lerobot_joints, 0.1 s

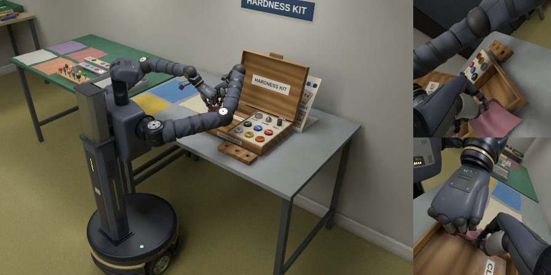R joints 99 37 -74 66 122 -104 -48, 539 -201 118, -20 -11 -97, -6 99 -9, 0, tips 16 38 125, 17 53 126, 6 45 63, -10 43 55, -22 42 51. L joints 112 3 -89 84 103 -51 -4, 468 -205 118, 21 -8 -97, -6 99 -10, 0, tips 14 -37 125, 17 -52 126, 6 -45 63, -10 -43 56, -22 -42 51. Torso joints 447. Base. Camera -859 -1468 1123, 60 59 -55, 69 -72 -1
{"right_j1.pos": 98.9, "right_j2.pos": 37.0, "right_j3.pos": -73.8, "right_j4.pos": 66.3, "right_j5.pos": 122.1, "right_j6.pos": -104.2, "right_j7.pos": -48.2, "right_grip.pos": 0, "right_thumb_x.pos": 16.2, "right_thumb_y.pos": 37.8, "right_thumb_z.pos": 125.0, "right_index_x.pos": 16.6, "right_index_y.pos": 52.6, "right_index_z.pos": 126.0, "right_middle_x.pos": 6.1, "right_middle_y.pos": 45.0, "right_middle_z.pos": 62.6, "right_ring_x.pos": -9.8, "right_ring_y.pos": 43.4, "right_ring_z.pos": 55.4, "right_little_x.pos": -21.9, "right_little_y.pos": 41.9, "right_little_z.pos": 51.0, "left_j1.pos": 112.2, "left_j2.pos": 2.5, "left_j3.pos": -89.2, "left_j4.pos": 84.3, "left_j5.pos": 102.7, "left_j6.pos": -50.7, "left_j7.pos": -4.0, "left_grip.pos": 0, "left_thumb_x.pos": 14.2, "left_thumb_y.pos": -37.3, "left_thumb_z.pos": 124.9, "left_index_x.pos": 17.0, "left_index_y.pos": -51.6, "left_index_z.pos": 125.7, "left_middle_x.pos": 6.3, "left_middle_y.pos": -45.1, "left_middle_z.pos": 62.6, "left_ring_x.pos": -10.2, "left_ring_y.pos": -42.8, "left_ring_z.pos": 56.0, "left_little_x.pos": -22.0, "left_little_y.pos": -42.0, "left_little_z.pos": 50.9, "t1.pos": 447.4, "forward.pos": 0.0, "left.pos": 0.0, "turn_left.pos": 0.0}

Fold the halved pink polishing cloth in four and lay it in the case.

{"right_j1.pos": 98.7, "right_j2.pos": 38.0, "right_j3.pos": -74.5, "right_j4.pos": 66.2, "right_j5.pos": 120.3, "right_j6.pos": -105.5, "right_j7.pos": -49.6, "right_grip.pos": 0, "right_thumb_x.pos": 18.2, "right_thumb_y.pos": 66.0, "right_thumb_z.pos": 112.3, "right_index_x.pos": 21.8, "right_index_y.pos": 24.9, "right_index_z.pos": 112.0, "right_middle_x.pos": 6.2, "right_middle_y.pos": 45.0, "right_middle_z.pos": 62.5, "right_ring_x.pos": -10.0, "right_ring_y.pos": 43.7, "right_ring_z.pos": 55.2, "right_little_x.pos": -21.5, "right_little_y.pos": 41.9, "right_little_z.pos": 51.1, "left_j1.pos": 111.0, "left_j2.pos": 0.8, "left_j3.pos": -89.9, "left_j4.pos": 83.4, "left_j5.pos": 100.8, "left_j6.pos": -47.7, "left_j7.pos": -2.8, "left_grip.pos": 0, "left_thumb_x.pos": 17.8, "left_thumb_y.pos": -66.0, "left_thumb_z.pos": 112.9, "left_index_x.pos": 21.4, "left_index_y.pos": -23.4, "left_index_z.pos": 112.0, "left_middle_x.pos": 6.3, "left_middle_y.pos": -44.8, "left_middle_z.pos": 63.2, "left_ring_x.pos": -10.7, "left_ring_y.pos": -42.2, "left_ring_z.pos": 55.7, "left_little_x.pos": -21.4, "left_little_y.pos": -41.2, "left_little_z.pos": 51.1, "t1.pos": 447.5, "forward.pos": 0.0, "left.pos": 0.0, "turn_left.pos": 0.0}
